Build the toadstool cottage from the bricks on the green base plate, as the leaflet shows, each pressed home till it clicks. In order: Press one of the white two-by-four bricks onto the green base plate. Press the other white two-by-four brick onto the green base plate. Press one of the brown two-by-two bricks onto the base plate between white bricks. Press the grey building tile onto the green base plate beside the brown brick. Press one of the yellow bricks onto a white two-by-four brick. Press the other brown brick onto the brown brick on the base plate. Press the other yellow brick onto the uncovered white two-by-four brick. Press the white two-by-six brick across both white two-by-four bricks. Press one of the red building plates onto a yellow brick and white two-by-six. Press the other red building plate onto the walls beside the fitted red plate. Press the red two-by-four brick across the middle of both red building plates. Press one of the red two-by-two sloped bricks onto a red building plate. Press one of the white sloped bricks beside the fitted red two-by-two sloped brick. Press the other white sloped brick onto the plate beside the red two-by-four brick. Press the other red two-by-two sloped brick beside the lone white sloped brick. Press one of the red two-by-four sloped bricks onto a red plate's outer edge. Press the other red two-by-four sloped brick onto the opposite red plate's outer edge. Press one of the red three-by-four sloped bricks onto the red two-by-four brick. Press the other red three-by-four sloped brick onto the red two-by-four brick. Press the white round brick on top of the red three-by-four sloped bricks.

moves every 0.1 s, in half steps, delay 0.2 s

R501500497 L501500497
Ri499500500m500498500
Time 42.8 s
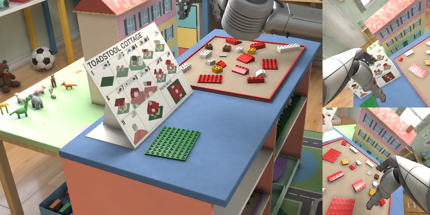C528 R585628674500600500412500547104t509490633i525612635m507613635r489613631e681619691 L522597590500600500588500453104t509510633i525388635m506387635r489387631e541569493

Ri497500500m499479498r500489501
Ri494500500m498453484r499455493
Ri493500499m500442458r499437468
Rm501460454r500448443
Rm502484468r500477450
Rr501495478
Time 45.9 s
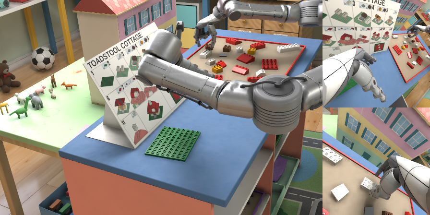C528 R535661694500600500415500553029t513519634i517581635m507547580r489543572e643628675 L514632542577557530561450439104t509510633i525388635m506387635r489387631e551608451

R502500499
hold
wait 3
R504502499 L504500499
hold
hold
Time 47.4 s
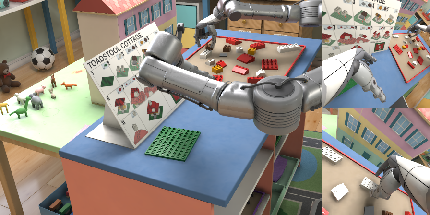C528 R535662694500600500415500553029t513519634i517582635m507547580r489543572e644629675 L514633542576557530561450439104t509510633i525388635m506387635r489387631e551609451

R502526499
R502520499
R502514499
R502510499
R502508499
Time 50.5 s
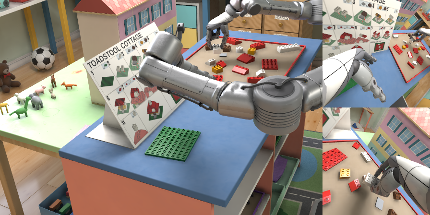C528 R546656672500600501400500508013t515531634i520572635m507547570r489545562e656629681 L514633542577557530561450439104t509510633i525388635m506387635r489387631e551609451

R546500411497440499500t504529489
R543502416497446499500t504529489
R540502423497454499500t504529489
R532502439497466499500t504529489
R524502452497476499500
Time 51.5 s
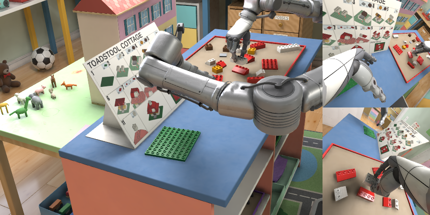C528 R563656638499600500420500441013t515531634i520572635m507548568r489547560e661629684 L514633542576557530561450439104t509510633i525388635m506387635r489387631e551609451

hold
hold
B501501503
B503506513
B506512527
B509518541
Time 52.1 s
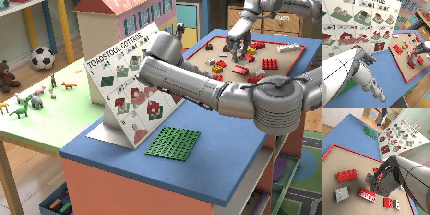C528 R563656637500600500420500440013t515531634i520572635m507548568r489547560e661629683 L514633542576557530561450439104t509510633i525388635m506387635r489387631e551609450

B511524554
Rt507529489 B513529564
Rt507529489 B514532571
Rt507529489 B515533576
Rt508529489 B515534577
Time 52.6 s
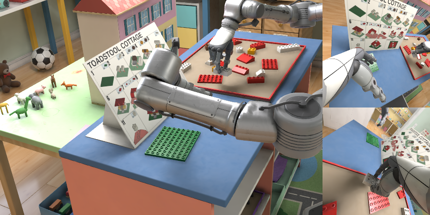C528 R540656611500600500430500429013t515531634i520572635m507548568r489547560e629629671 L507633508571557542570450450104t509510633i525388635m506387635r489387631e557609424

Rt508529489 B516533576
Rt508529489 B514531570
Rt508529489 B512527563
Rt508529489 B510523552
Rt508529489 B509517540
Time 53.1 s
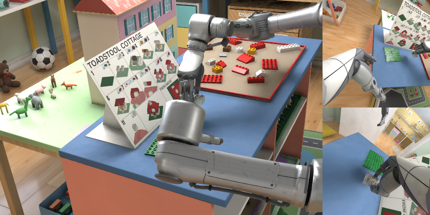C528 R510656557500600501452500412013t515531634i520572635m507548568r489547560e582628641 L506633449557557559581450470104t509510633i525388635m506387635r489387631e578608382

Rt509529489 B506512526
Rt509529489
Rt509529489
Rt509529489
Rt509529489
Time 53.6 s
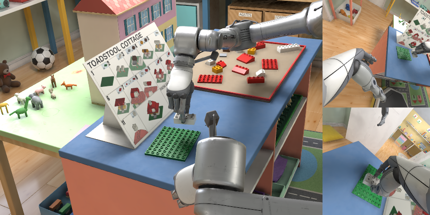C528 R502656529500600501463501407013t515531634i520572635m507548568r489547560e563628622 L511633422549557566584450481104t509510633i525388635m506387635r489387631e592608364

Rt510529489
Rt510529489
Rt510529489
R503500503t510529489
Rt510529489
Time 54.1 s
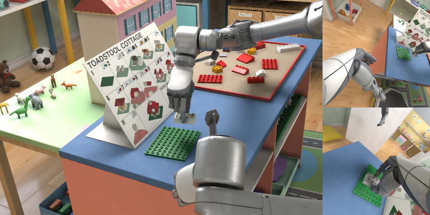C528 R503656530500600500463500407013t515531634i520572635m507548568r489547560e563629622 L512633423549557566584450480104t509510633i525388635m506387635r489387631e591608365

Rt510529489
Rt511529489
R496500501t511529489
R488500502t511529489
R478506503t511529489
R472516503t511529489
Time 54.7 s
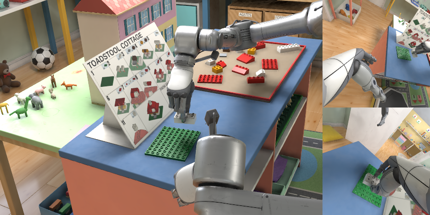C528 R502656530500600500463500407013t515531634i520572635m507548568r489547560e563628622 L512633423549557566584450480104t509510633i525388635m506387635r489387631e591608365

R473528503t512529489
R484538501t512529489
R492540503t512529489
R499534503t512529489
R501524502t512529489
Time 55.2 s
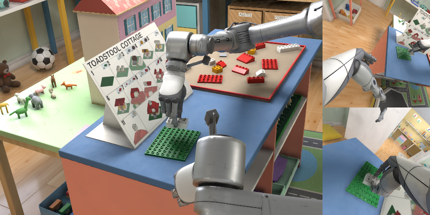C528 R496661530500600500463500407013t515531634i520572635m507548568r489547560e561630619 L511633423549557566584450480104t509510633i525388635m506387635r489387631e591608365

R503516501t513529489
Rt513529489
R503504501t513529489
R501502502t513529489
Rt513529489
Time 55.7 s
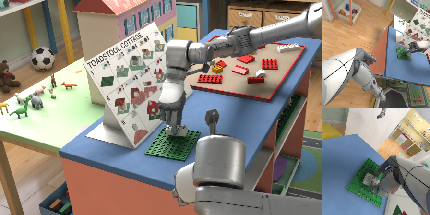C528 R496666530500600500463500407013t515531634i520572635m507548568r489547560e562633619 L512633423549557566584450480104t509510633i525388635m506387635r489387631e591608365

Rt513530489
Rt514530489
Rt514530488
R503502503498506501500t514530488
R504502505497514503500t514530488
R504506505497516503500t514529488
R503508503t514529489
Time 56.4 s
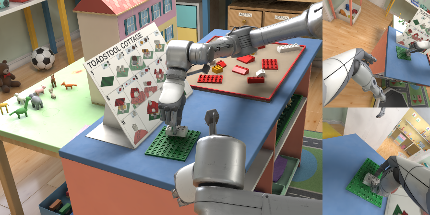C528 R495666530499600500460499408013t515531633i520572635m507548568r489547560e562633619 L512633423549557566584450480104t509510633i525388635m506387635r489387631e591608365

R501508502t514529489
R501506502t515529489
Rt515529488
R503504503t515529488
Rt515529489
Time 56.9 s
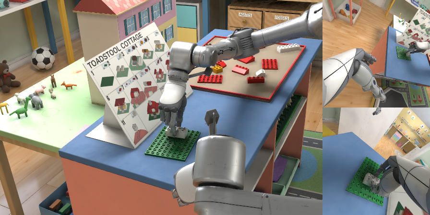C528 R495668531498600499455498411013t515531633i520572635m507548568r489547560e564635620 L512633423549557566584450480104t509510633i525388635m506387635r489387631e591608365

Rt515529489
R501502502t515529489
Rt515529489
Rt515529489
R503502501t515529489
R503504501t515529489
R501506502t515529489
R501508502t515529489
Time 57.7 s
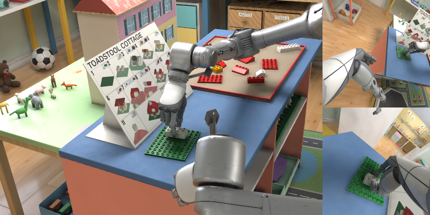C528 R495668531498600499455498411013t515531633i520572635m507548568r489547560e564636620 L512633423549557566584450480104t509510633i525388635m506387635r489387631e591608365

R501508504t515529489
R503512503t515529489
R503516503t515529489
R503522501t515529489
R503526501t514529489
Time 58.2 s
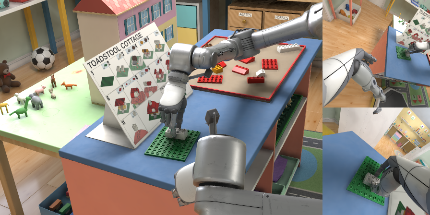C528 R495669531498600498455498411013t515532633i520572635m507548568r489547560e565636619 L512633423549557566584450480104t509510633i525388635m506387635r489387631e591608365

R503530503t503528490
R503528503t503528490
Rt503528490
Rt503528490
Rt503528490
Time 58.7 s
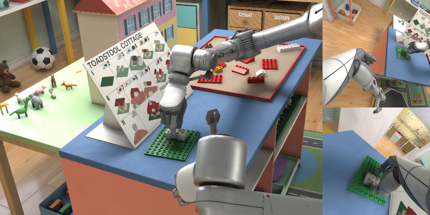C528 R495670531497600498455497411013t515531633i520572635m507548568r489547560e565637619 L512633423549557566584450480104t509510633i525388635m506387635r489387631e591608365

Rt503528490
R503522503t501515496i500485496
R503512503t500501500i500500501
R503506503t500499500i500501500
R501500502
R503498501i501500500
Rt500499500i501500500
R503500503t499495500i500504500m500500501
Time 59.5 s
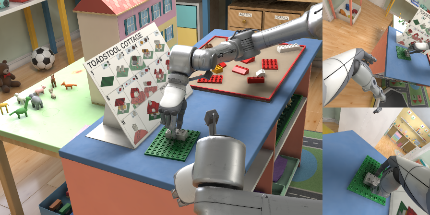C528 R495671531498600499455498411016t515529633i520574635m507548568r489547560e565637619 L511633423549557566584450480104t509510633i525388635m506387635r489387631e591608365

Rt499492500i499507500m500499506r500498505
Ri497506500r500497507
Rt499497501i497502500m500500507r500497507e489482499
R500500500i498499500m500500506r500499505e481446513
Rm500500505r500500504e475420519
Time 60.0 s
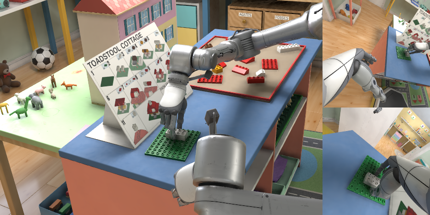C528 R495670531498600499455498411026t514522633i519581636m507547573r489545565e565637619 L512633423549557566584450480104t509510633i525388635m506387635r489387631e591608365

Ri499499500e474410517
R503502503m500500502e474410511
Re477410506
Re476412498
Re475420487
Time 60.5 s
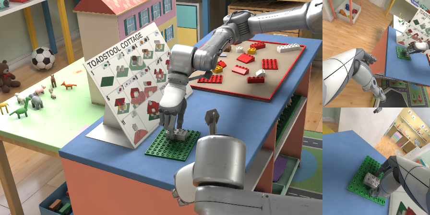C528 R495670531498600499455498411026t514521634i516580636m507547580r489544571e561617625 L512633423549557566584450480104t509510633i525388635m506387635r489387631e591608365

Re475422481
Re476422479 Le493502504
Re476422474 Le495504504
Re481444475
R501500504
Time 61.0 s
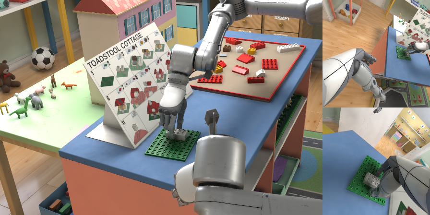C528 R495670531498600499455498411026t514521634i516580636m507547580r489544571e556596624 L512633423549557566584450480104t509510633i525388635m506387635r489387631e591608365

hold
R503502503
hold
R503500501
R503480501
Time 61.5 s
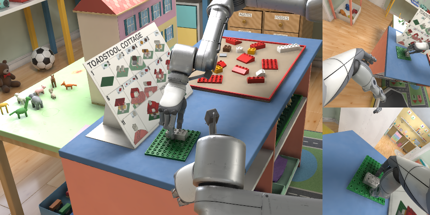C528 R495670531498600499455498411026t514521634i516580636m507547580r489544571e555588623 L512633423549557566584450480104t509510633i525388635m506387635r489387631e591608365

R503452503e497466492
R512438523t499497500i500504500e511454507
R523440549t499493500i500507500
R539456584500502500500t498490500i500510500
R553472613500504500500t498489500i500510500
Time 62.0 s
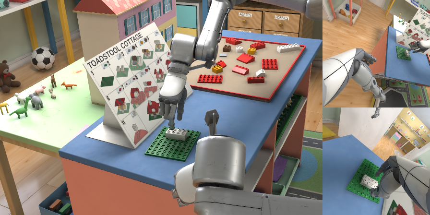C528 R497661534498600499455498411029t514520634i516582636m507547580r489544571e557582624 L512633423549557566584450480104t509510633i525388635m506387635r489387631e591608365

R562486627499504498500t498490500i500510500
R565494630499504498500t499493499e594474565
R566500627501506497500
R568502627501506497500
R566504627501506497500
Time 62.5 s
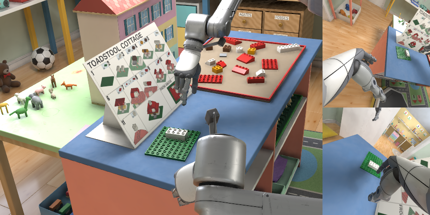C528 R510654563497600498452497412050t511506634i516596636m507547580r489544571e579574643 L512633423549557566584450480104t509510633i525388635m506387635r489387631e591608365

R563504631501506497500
R556504633501506497500
R547504638501504497500
R529504642501504497500
R511502644501506497500
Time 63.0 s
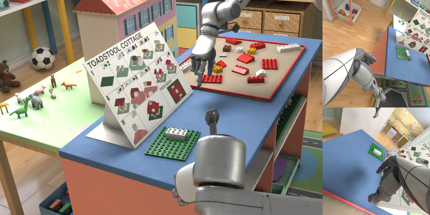C528 R526655596498600499447498415051t511505634i516597636m507547580r489544571e608569654 L512633423549557566584450480104t509510633i525388635m506387635r489387631e591608365

R490504645501506497500
R474504642501506497500
R456506639
R446508632501504497500e432522491
R442512617502504499500e420524487
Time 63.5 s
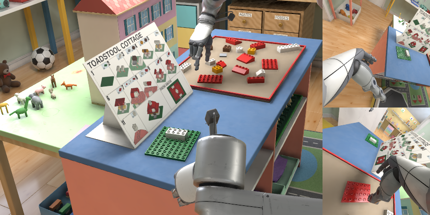C528 R525655631499600499443498418051t511505634i516597636m507547580r489544571e617568656 L512633423549557566584450480104t509510633i525388635m506387635r489387631e591608365

R447514598504504499500
R458518575
R470522555502502499500
R483524531
R494522515
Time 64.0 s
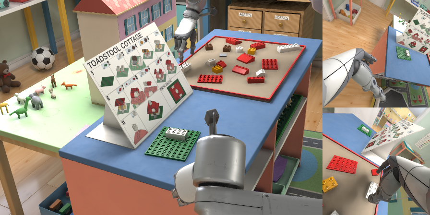C528 R511657656500600499441499419051t511505634i516597636m507547580r489544571e600574653 L511633423549557566584450480104t509510633i525388635m506387635r489387631e591608365

R499516504
hold
R501504502
hold
hold
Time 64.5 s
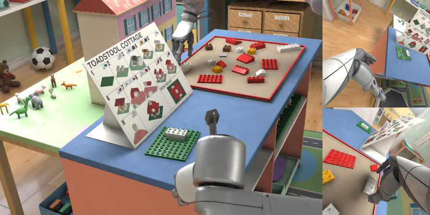C528 R510661659500600500441500419051t511505634i516597636m507547580r489544571e596578652 L512633423549557566584450480104t509510633i525388635m506387635r489387631e591608365

hold
hold
R501504502
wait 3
R501518502
R499534503t500502500
R499540503t501505501i500497500
R501534502t501506501
R503524501t501505500i500497500
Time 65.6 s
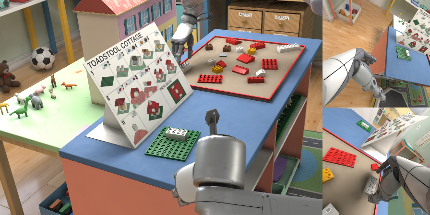C528 R509664659500600500441500419051t511505634i516597636m507547580r489544571e595579652 L512633423549557566584450480104t509510633i525388635m506387635r489387631e591608365

R503516501i500497500
R501510502t500502500i500497500e495508497
Rt500503500i500496500e497508499
R503506501i500496500
Ri500496500
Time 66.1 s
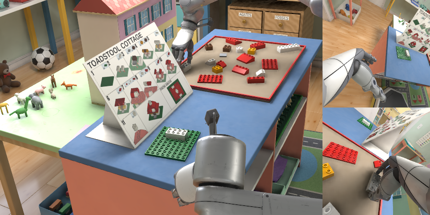C528 R509669659500600500441500419042t512512634i516592636m507547580r489544571e593582652 L512633423549557566584450480104t509510633i525388635m506387635r489387631e591608365

Rt500509499i501490499m500500499r500500499
Rt501521497i502479497m500500496r500500497
Rt502531494i503470494
Rt502530494m500500497r500500497
R501500502t503532493i503468493m500500497r500500497
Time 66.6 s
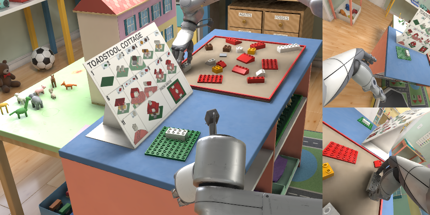C528 R509670659500600500441500419038t513514634i517588635m507547579r489544570e594583652 L512633423549557566584450480104t509510633i525388635m506387635r489387631e591608365

R503484501t503532493m500500497r500500497
R507466496t502532493m500500497r500500497
R520454477500504500500t502532493m500500497r500501497
R536452452500510500500t502532493m500500497r500501497
R554460423500516500500t502532493m500500497r500501497
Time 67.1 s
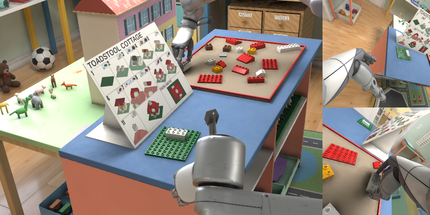C528 R510666659500600500441500419037t513515634i517588635m507547574r489544565e595581652 L511633423549557566584450480104t509510633i525388635m506387635r489387631e591608365

R566470402500520500500t502532493m500500497r500501498
R567484391498524501500t502532493m500501497
R560494385498526501500t502532493r500501499
R548498385498526501500t502532493
R536500389498526501500t503532493
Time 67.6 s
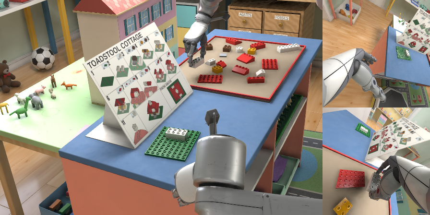C528 R523657638500600501429501429037t513515634i517588635m507548569r489546561e617568656 L512633423549557566584450480104t509510633i525388635m506387635r489387631e591608365

R521502394498528501500t503532493
R507504394496530501500t503532493
R494504394496530501500t503532493
R476502392498532501500t503532493
R459502385499536503500t503532493e392548492
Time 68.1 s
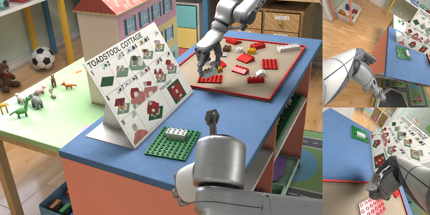C528 R530656610500600501414501449037t513515634i517588635m507548568r489546560e624567656 L512633423549557566584450480104t509510633i525388635m506387635r489387631e591608365

R443502382499540503500t503532493e365556480
R434500385499540503500t503532493e351558466
R429500391499538503500t503532493e344558445
R426500392499536503500t503532493
R427500392501536502500t503532493
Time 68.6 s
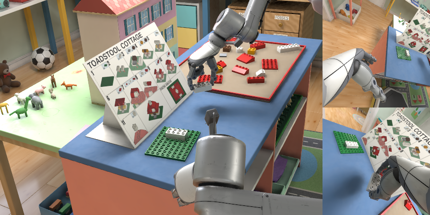C528 R519656580501600500402501479037t513515634i517588635m507548568r489546560e597578653 L511633423549557566584450480104t509510633i525388635m506387635r489387631e591608365

R431502390501536502500t503532493
R436502386501536502500t503532493e365534383
R443502382500534500500t503532493e377528368
R451502379500534500500t503532493e389524360
R459508379500532500500t503532493e403526351
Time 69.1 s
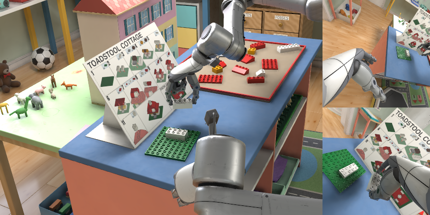C528 R501656551500600500401500511037t513515634i517588635m507548568r489546560e562590631 L511633423549557566584450480104t509510633i525388635m506387635r489387631e591608365

R469510390501528502500t503532493e425520361
R479514408501522502500t503532493
R488518434501516502500t503532493
R493522456498510501500t503532493
R497524478498506501500t503532493
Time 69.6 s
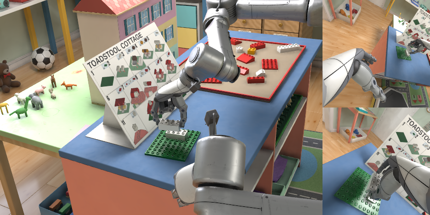C528 R491658521500600501407500536037t513515634i517588635m507548568r489546560e541595598 L512633423549557566584450480104t509510633i525388635m506387635r489387631e591608364

R500520494t503532493
R501512502t503532493
Rt503532493
Rt503532493
R503502503t503532493
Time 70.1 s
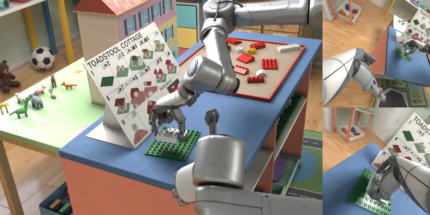C528 R489663515500600500409500541037t513515634i517588635m507548568r489546560e539599591 L512633423549557566584450480104t509510633i525388635m506387635r489387631e591608364

Rt503532493
Rt503532493
Rt503532493
Rt503532493
R503500501t503532493
Rt503532493
Rt503532493
Rt503532493
Rt503532493
Rt503532493
R503502503t503532493
R505508503502502499500t503532493
R505516503501502497500t503532493
R503524503t503532493
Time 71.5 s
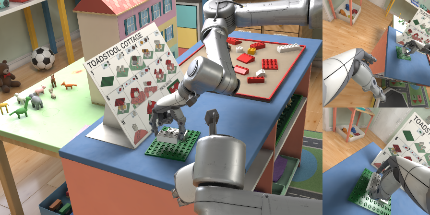C528 R489663515500600500409500541037t513515634i517588635m507548568r489546560e539599591 L512633423549557566584450480104t509510633i525388635m506387635r489387631e591608364

R501524504t503532493
R503518503t503532493
R503510501t503532493
R503506501t503532493
Rt503532493
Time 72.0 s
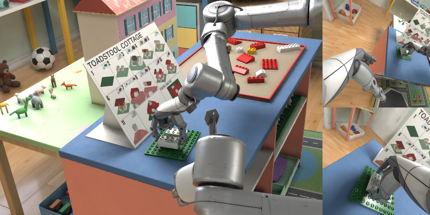C528 R490668515501600501409501542037t513515634i517588635m507548568r489546560e539602590 L512633423549557566584450480104t509510633i525388635m506387635r489387631e591608364

Rt503532493
Rt503532493
Rt503532493
Rt503532493
R501502502t503532493
R501504502t503532493
R503506501t503532493
R503508501t503532493
R503510501t503532493
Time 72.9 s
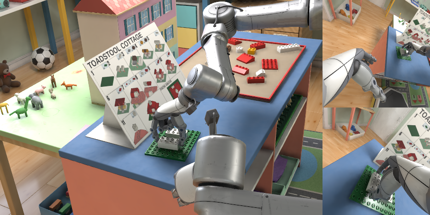C528 R490669515501600501409501542037t513515634i517588635m507548568r489546560e539603590 L512633423549557566584450480104t509510633i525388635m506387635r489387631e591608364

R503512503t504532493
R503514503t504532493
R501520504t504532493e497506486
R501524504t504532493
R503528503t504532493
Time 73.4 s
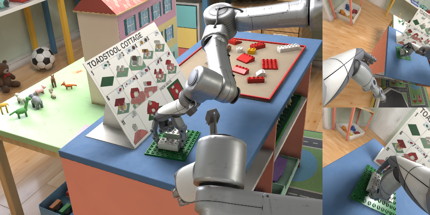C528 R490670515500600500409500542037t513515634i517588635m507548568r489546560e539604590 L512633423549557566584450480104t509510633i525388635m506387635r489387631e591608364

R503530503t504532493i503469494
Rt503532493
Rt503532494
Rt503532494
Rt503532494
R503520503t501516498i501484498
R503512503t500501500i500499500
R503506503t500499500i500501500
R503500503
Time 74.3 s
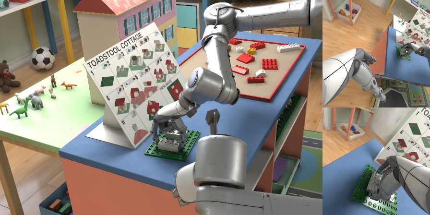C528 R490671515500600500409500542038t513514634i517588635m507548568r489546560e539604589 L512633423549557566584450480104t509510633i525388635m506387635r489387631e591608365

R505498503t500501500i500501500
Rt500499500
Rt499496500i500504500m500500501r500500501
R501500502t499492500i500508500m500499506r500498505
Rt499494500i500507500m500498508r500499506
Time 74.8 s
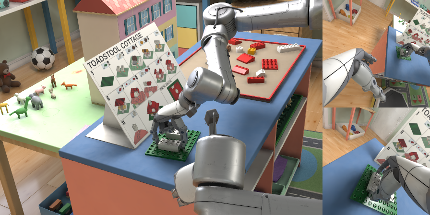C528 R490670515501600501409501542042t512512634i516590635m507548568r489546560e539603590 L512633423549557566584450480104t509510633i525388635m506387635r489387631e591608364

Ri500503500m500499508r500499506
R503486501m500500506r500499506
R503460501
R510440516t501504500i500495500m500500503r500499503
R522438539500502500500t501507500i500491500e505456528
